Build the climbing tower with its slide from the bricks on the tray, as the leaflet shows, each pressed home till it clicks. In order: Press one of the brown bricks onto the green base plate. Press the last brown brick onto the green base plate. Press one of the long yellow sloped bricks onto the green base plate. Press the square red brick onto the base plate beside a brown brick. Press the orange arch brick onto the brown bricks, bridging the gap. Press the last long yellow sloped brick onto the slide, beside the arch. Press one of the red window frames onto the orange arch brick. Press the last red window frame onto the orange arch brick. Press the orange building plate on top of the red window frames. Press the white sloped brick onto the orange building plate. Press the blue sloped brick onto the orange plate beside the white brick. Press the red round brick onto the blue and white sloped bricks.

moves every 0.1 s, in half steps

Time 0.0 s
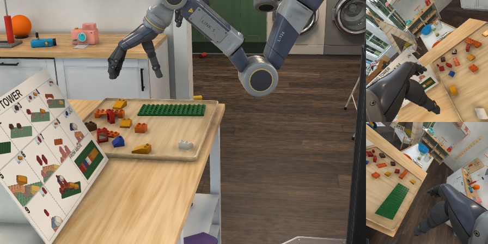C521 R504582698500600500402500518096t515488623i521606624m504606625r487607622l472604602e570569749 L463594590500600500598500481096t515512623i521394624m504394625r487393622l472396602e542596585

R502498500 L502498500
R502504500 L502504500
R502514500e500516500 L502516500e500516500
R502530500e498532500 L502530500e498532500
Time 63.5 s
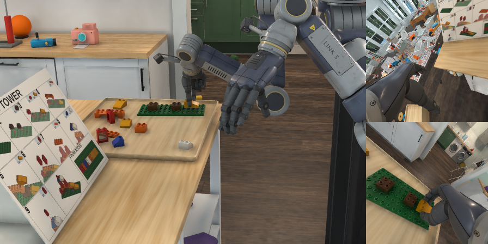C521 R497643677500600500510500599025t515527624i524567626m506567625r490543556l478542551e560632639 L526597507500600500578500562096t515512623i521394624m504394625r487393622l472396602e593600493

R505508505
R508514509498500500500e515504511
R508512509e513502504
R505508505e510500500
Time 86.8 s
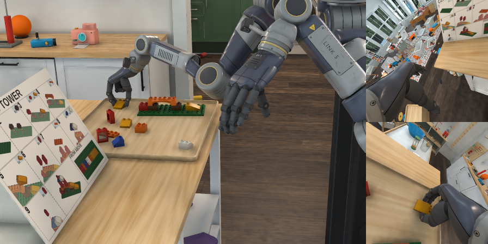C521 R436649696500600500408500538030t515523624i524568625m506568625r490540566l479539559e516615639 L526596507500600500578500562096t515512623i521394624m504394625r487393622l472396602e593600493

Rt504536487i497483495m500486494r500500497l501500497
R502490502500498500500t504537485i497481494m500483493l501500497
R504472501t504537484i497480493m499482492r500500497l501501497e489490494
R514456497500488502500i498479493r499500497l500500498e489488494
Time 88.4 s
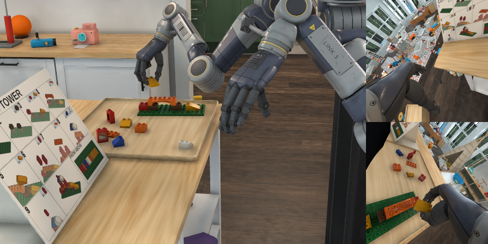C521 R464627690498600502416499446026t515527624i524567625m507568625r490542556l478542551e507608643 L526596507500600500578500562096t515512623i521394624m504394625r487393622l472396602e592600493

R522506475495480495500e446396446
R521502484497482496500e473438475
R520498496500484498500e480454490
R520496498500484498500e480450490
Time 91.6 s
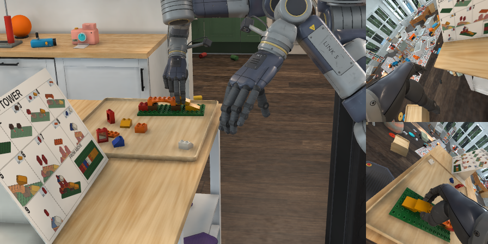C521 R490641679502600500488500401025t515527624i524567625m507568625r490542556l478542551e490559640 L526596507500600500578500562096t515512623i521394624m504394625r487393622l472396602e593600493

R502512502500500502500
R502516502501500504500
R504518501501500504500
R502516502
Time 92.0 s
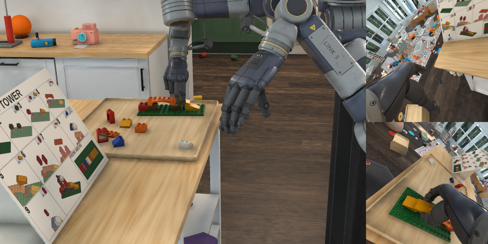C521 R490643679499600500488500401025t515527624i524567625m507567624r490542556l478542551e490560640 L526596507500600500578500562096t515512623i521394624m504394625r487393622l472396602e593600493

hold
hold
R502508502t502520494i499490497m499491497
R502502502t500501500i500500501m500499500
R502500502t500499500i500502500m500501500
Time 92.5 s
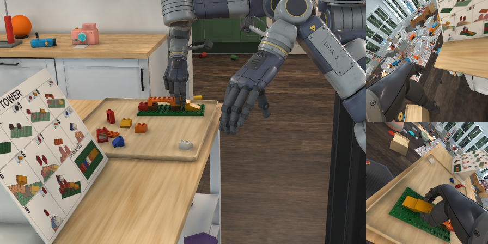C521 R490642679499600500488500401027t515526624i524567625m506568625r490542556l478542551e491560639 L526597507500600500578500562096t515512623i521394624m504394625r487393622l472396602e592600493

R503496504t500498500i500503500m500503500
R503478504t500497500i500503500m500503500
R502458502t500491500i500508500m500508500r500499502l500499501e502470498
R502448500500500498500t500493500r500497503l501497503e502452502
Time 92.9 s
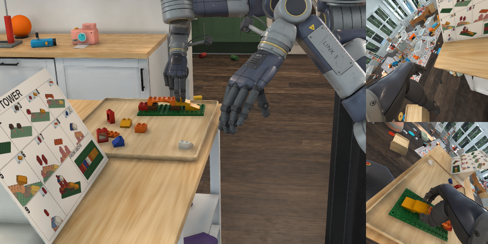C521 R490638679499600500488500401036t515521624i524572625m507572625r490542556l478542551e491557639 L526596507500600500578500562096t515512623i521394624m504394625r487393622l472396602e593600493

R502452500i500504500m500504500r500498506l500499504e504446501
R502472502t500499500l500499503e503466505
R500490502r500500503l501499506
Rt501501500r500500502
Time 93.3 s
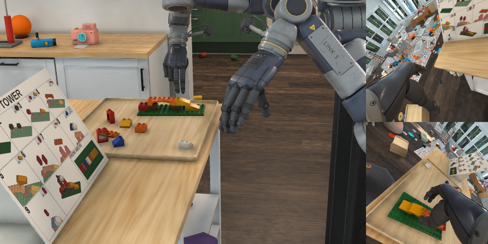C521 R490631679500600500488500401045t514517624i524576625m507577625r490540562l478540556e491549639 L526596507500600500578500562096t515512623i521394624m504394625r487393622l472396602e593600493

Rr500500502
Rr500500502l500500501
Rt500497501i499504501m499495499
Rt500488502i497514502m498483489r500500502
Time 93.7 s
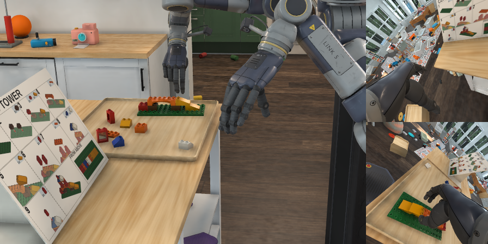C521 R490631679500600500488500401046t515516625i523578626m506574624r490540564l479539559e491549639 L526596507500600500578500562096t515512623i521394624m504394625r487393622l472396602e593600493

Rt500478500i495523500m499471471
Rt500475498i493523497m500475460
Rt500482497i494515496m501486467
Rm501496479
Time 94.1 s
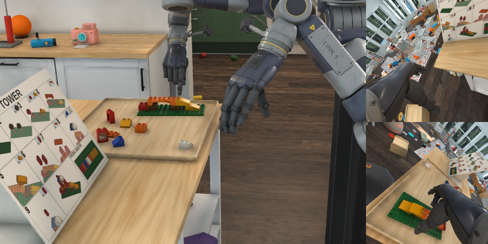C521 R490631679500600500488500401070t515490624i516604624m506545582r490540566l479539559e491549639 L526596507500600500578500562096t515512623i521394624m504394625r487393622l472396602e593600493

hold
Rm500499495
Ri500501500
R500494500500504500500t500512501i500486502m500500499
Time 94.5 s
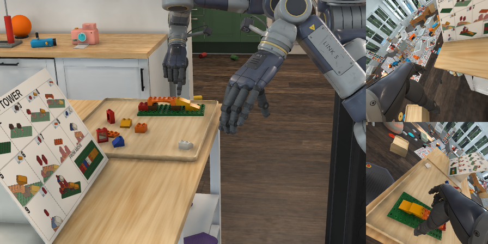C521 R490631679500600500487500401071t515488623i515605623m506543575r490540566l479539559e491549639 L526596507500600500578500562096t515512623i521394624m504394625r487393622l472396602e593600493

R493484497500512500500t500517501i500481502
R480476494500524500500t500515501
R467476488500542500500t500513500i500488500
R456480484498558500500t500514500i500488500e513466481
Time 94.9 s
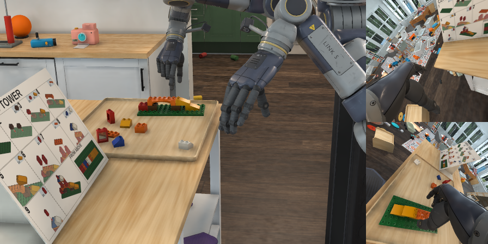C521 R484627677501600500464500407041t515508624i515584625m506544574r490540566l479539559e493545637 L526596507500600500578500562096t515512623i521394624m504394625r487393622l472396602e593600493

R449486482500566500500m500500499r500500499e519464472
R447490480500570502500t500501500i500498500m500499500r499500500e524468458
R447492478500572502500t500502500i500498500m500499500e529472449
R445492478500572500500t500506499i500492499m501500500e534474444
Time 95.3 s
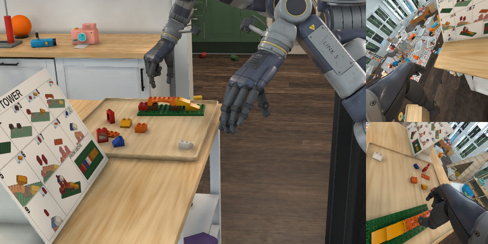C521 R472625673500600500421500438031t515515624i515577625m506543574r490540566l479539559e498538629 L526596507500600500578500562096t515512623i521394624m504394625r487393622l472396602e593600493

R445496480500572500500t501522496i502476495m500500497r500501498l500501498e539480439
R445498480500572502500t500502500i500498500m500501500r500501500l500500501e545484438
R445498480500572502500t500495501i500508501l500500501e549486437
R445500480500572500500i499514502e550504433
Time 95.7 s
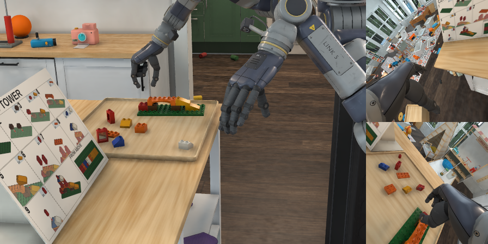C521 R459624668500600499401500489023t515520624i516573625m506544574r490541565l478539560e507534616 L526596507500600500578500562096t515512623i521394624m504394625r487393622l472396602e593600493

R445504480502572500500m500500501r500500501e548518435
R447506482502568500500
R456504484502556500500
R463504487502546502500e517504482
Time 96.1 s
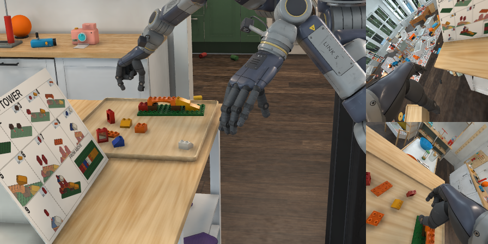C521 R449625664501600500406501535028t515517624i515576625m506544574r490541566l478539560e515535607 L526597507500600500578500562096t515512623i521394624m504394625r487393622l472396602e592600493

R465504489500544502500e512530477
R467506488500542500500e511552471
R467508490500542500500e513578465
R467508490500544502500e510604469
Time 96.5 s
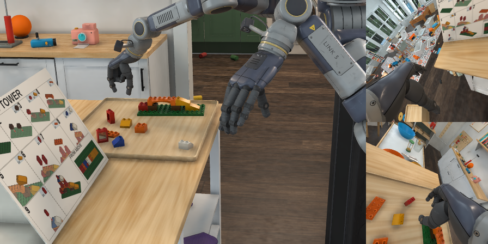C521 R441627661500600500421500562028t515517624i515576625m506544574r490541566l478539560e518545601 L526597507500600500578500562096t515512623i521394624m504394625r487393622l472396602e593600493

R463514489500550502500e504616481
R458520486498556500500e491608504
R467526490498548500500e487580515
R479530496500532502500e485550517
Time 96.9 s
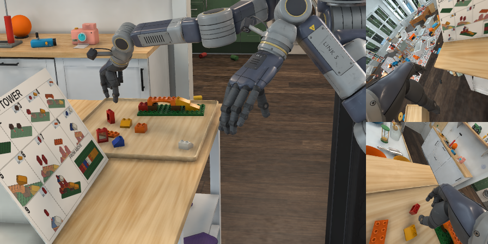C521 R433632658500600501448500585028t515517624i515576625m506544574r490541566l478539560e517567600 L526596507500600500578500562096t515512623i521394624m504394625r487393622l472396602e592600493

R490526500500516502500
R498518500498506500500
R500508502
R502506502
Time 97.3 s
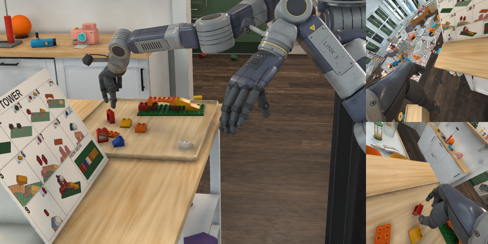C521 R432635658500600500452500588028t515517624i515576625m506544574r490541566l478539560e516571601 L526597507500600500578500562096t515512623i521394624m504394625r487393622l472396602e593600493

hold
hold
R501500504
hold
hold
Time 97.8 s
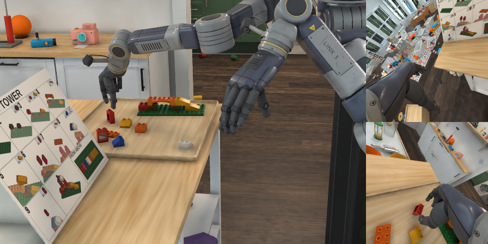C521 R432636658500600500452500588028t515517624i515576625m506544574r490541566l478539560e516571601 L526597507500600500578500562096t515512623i521394624m504394625r487393622l472396602e593600493

hold
R502510502
R502524502
R503534504
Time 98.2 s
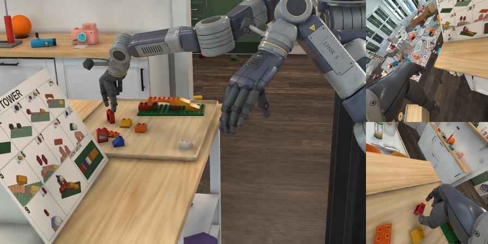C521 R432639658500600500452500588028t515517624i515576625m506544574r490541566l478539560e516573602 L526597507500600500578500562096t515512623i521394624m504394625r487393622l472396602e593600493

R501538504
R500538502e496518509
R502532502
R502522502
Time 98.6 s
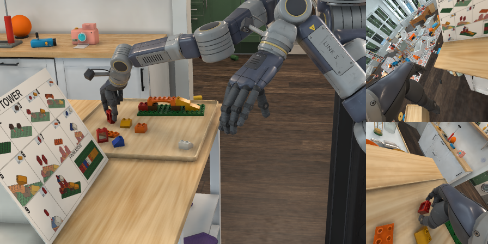C521 R432647658500600500452500588028t515517624i515576625m506544574r490541566l478539560e515577603 L526597507500600500578500562096t515512623i521394624m504394625r487393622l472396602e593600493

R502514502
hold
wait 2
Rt500505500i500496500
hold
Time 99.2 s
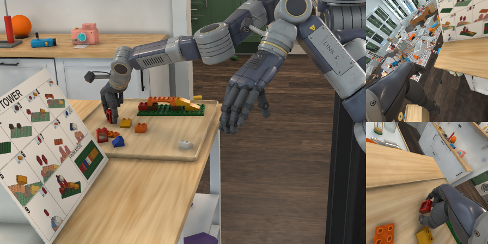C521 R432648658500600500452500588027t515518624i515575625m506544574r490541566l478539560e515578604 L526597507500600500578500562096t515512623i521394624m504394625r487393622l472396602e593600493

Rt500505500i500496500
Rt500504500i500496500
Rt500504500
Rt500504500i500496500
Rt500504500i500496500
Rt499500500i499500500
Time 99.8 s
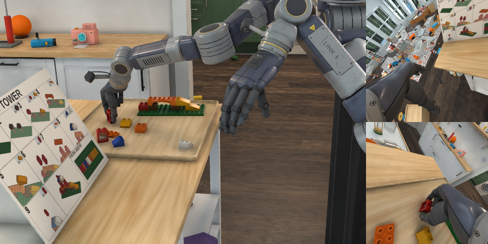C521 R432648658500600500452500588017t515525625i515569625m506544574r490541566l478539560e515578603 L526597507500600500578500562096t515512623i521394624m504394625r487393622l472396602e593600493

Rt501514496i502487496m500500498r500500499l501500499
Rt503528490i504473490m500500497r500500497l501500497
Rt505537484i506464484m500500497
Rm500500497r500500497l501500497
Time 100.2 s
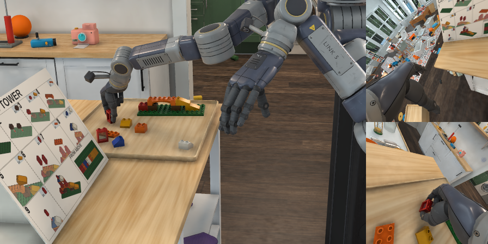C521 R432648658500600500452500588013t515528624i516568625m506544571r490540563l479539557e515578603 L526597507500600500578500562096t515512623i521394624m504394625r487393622l472396602e593600493

R503490504t504536484m500500497r500500497l501500497
R503472504m500500497
R514450509500506500500m500500497r500500497l500500498
R533436522500516500500i506464484m500500497r500501497l500500498e507464484
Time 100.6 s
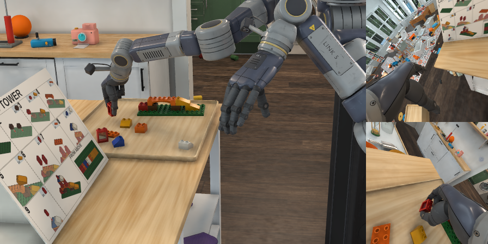C521 R434640660500600500455500589013t515528624i515568625m506544568r490540560l479539554e516575602 L526597507500600500578500562096t515512623i521394624m504394625r487393622l472396602e593600493

R554436536500526500500e513462481
R571446549500536500500m500500497r500501497l500501498e513476485
R580460555500540500500e514484487
R585474558500542500500e509492492
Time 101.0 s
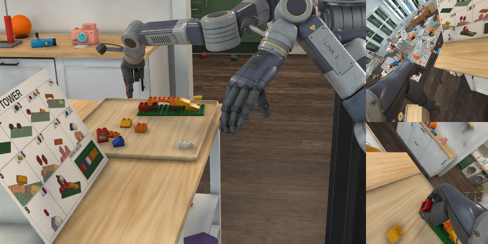C521 R450630670499600500480500598013t515528624i515568625m507544564r490541557l478540552e519569598 L526597507500600500578500562096t515512623i521394624m504394625r487393622l472396602e593600493

R583486557500542500500m500501498r500501499l500501499e507500495
R576496552500538500500e498506502
R562508543500530498500e495508505
R540520529500520498500
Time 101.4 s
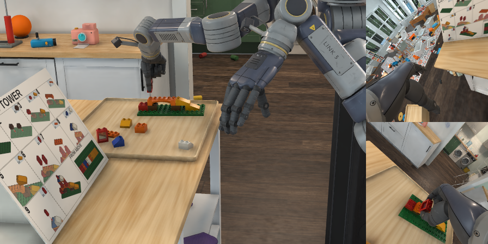C521 R465630680499600500506500600013t515528624i515568625m507545563r490542556l478541551e520569598 L526596507500600500578500562096t515512623i521394624m504394625r487393622l472396602e593600493

R522522516502510500500
R509518506
R502512502500500498500
R500506502
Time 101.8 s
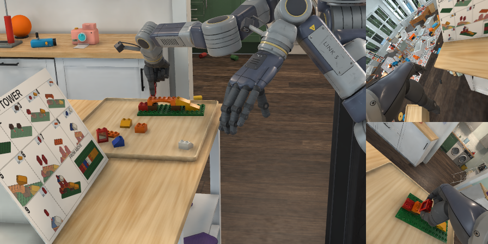C521 R466634681500600500509500600013t515528624i515568625m507545563r490542556l478541551e520572598 L526597507500600500578500562096t515512623i521394624m504394625r487393622l472396602e593600493

hold
hold
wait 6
R502504502500500502500
R504508501
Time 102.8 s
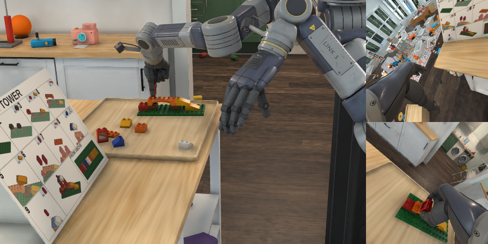C521 R467634681500600501509499600013t515528624i515568625m507545563r490542556l478541551e520572598 L526597507500600500578500562096t515512623i521394624m504394625r487393622l472396602e593600493

R507508503
R507508503
R505508503
R505508505
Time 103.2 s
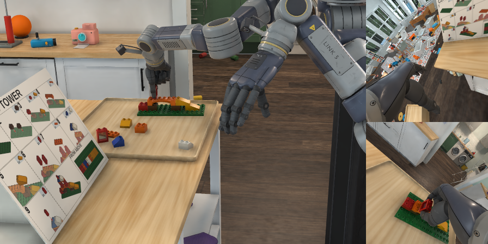C521 R467636681500600501509499600013t515528624i515568625m507545563r490542556l478541551e520574598 L526597507500600500578500562096t515512623i521394624m504394625r487393622l472396602e593600493

R503508504
R500510502
R500512502
R500514502
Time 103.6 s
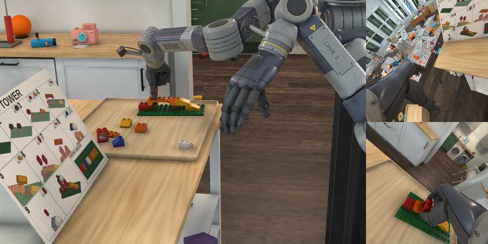C521 R467637681499600501509499600013t515528624i515568625m507545563r490542556l478541551e520575599 L526597507500600500578500562096t515512623i521394624m504394625r487393622l472396602e593600493

hold
R502510502
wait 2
R502506502t502527490i504472490r500501499
R502502502t501509498i501490498r500501500e498494500
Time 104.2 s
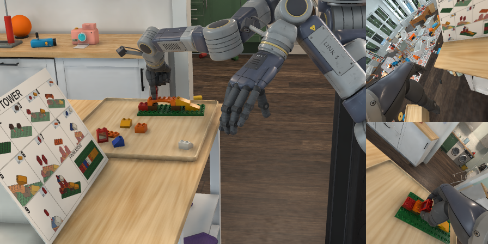C521 R467637681499600501509499600014t515528624i515569625m507545563r490542556l478541551e520575599 L526597507500600500578500562096t515512623i521394624m504394625r487393622l472396602e592600493

R502500502t500499500i500501500r500499500e500492498
R502496502t501498500i501502500r500499500
R502480502t500497500i500503500
R500458500500498500500t500497500i500503500
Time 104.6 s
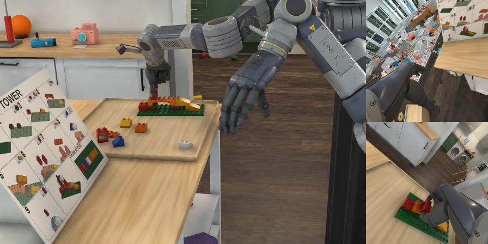C521 R467634681500600501509499600019t515525624i515572625m507545563r490542556l478541551e520573598 L526597507500600500578500562096t515512623i521394624m504394625r487393622l472396602e593600493

R497444495500492500500t500491500i500507500m500499505r500499502l500500503
R493440485500484500500i500505500m500499506r500499506l500499503e511460485
R481448465500468500500t500495500i500502500m500500506r500499505l501498506
R469460447500450500500m500500506
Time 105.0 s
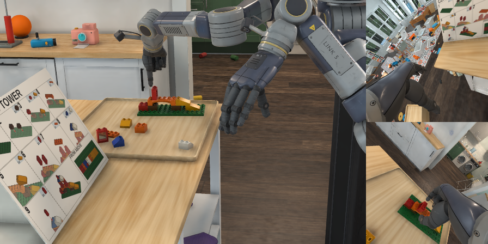C521 R464622675500600500490499599028t515518624i515577625m507544569r490540561l479539556e523566595 L526597507500600500578500562096t515512623i521394624m504394625r487393622l472396602e593600493

R465474438500440500500m500500505r500500502l500500503
R462484434500438500500r500500502l500500502e535460481
R462492432500436500500m500500502l500500502
R462496432498434500500r500500502
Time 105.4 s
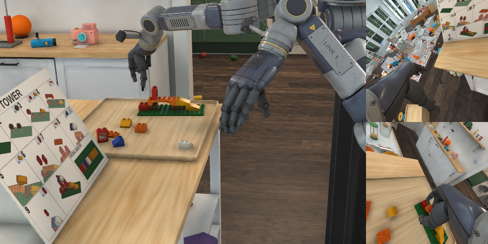C521 R455619660500600501445499583028t515517624i515576625m507544574r490540564l478539559e531558591 L526597507500600500578500562096t515512623i521394624m504394625r487393622l472396602e593600493

R462502432498434500500r500500502
R460504433500436500500r500500502e503452504
R462508432500436500500
R462510432500436500500
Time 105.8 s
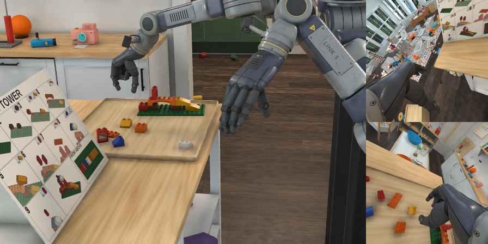C521 R447621644500600500412500548028t515518624i515576625m507544574r490540566l478539559e532548591 L526597507500600500578500562096t515512623i521394624m504394625r487393622l472396602e592600493

R462512432500434500500
R462514434498434500500
R462520434498436500500e464494522
R462524434500436500500e463508520
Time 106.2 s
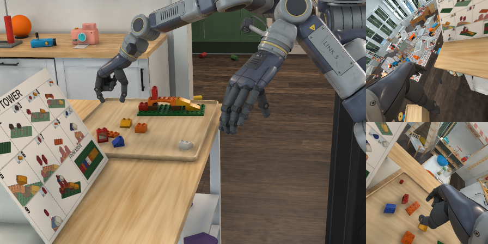C521 R438624629500600500400500501028t515518624i515576625m507544574r490540566l478539559e526543595 L526596507500600500578500562096t515512623i521394624m504394625r487393622l472396602e592600493

R465530440500440500500e461518520
R471534447500448500500e461528520
R480536463498462500500e471526516
R490536480498478500500
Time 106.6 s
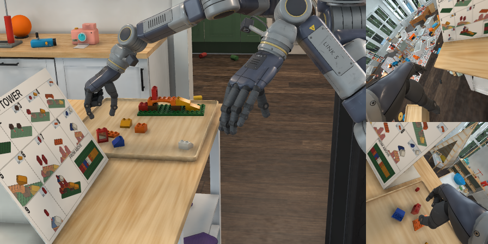C521 R432632619500600500406500467028t515518624i515576625m507544574r490540566l478539559e519548599 L526597507500600500578500562096t515512623i521394624m504394625r487393622l472396602e593600493

R497526495500490502500
R502516500
R502508502
R500506502
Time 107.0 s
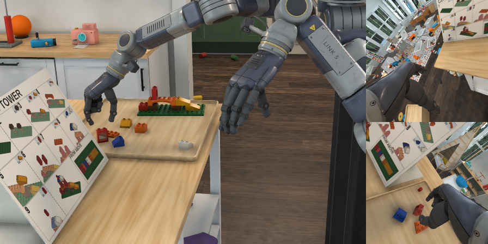C521 R431635618500600500407500464028t515518624i515576625m507544574r490540566l479539559e517551600 L526597507500600500578500562096t515512623i521394624m504394625r487393622l472396602e593600493

R501502504
hold
hold
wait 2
R500510502
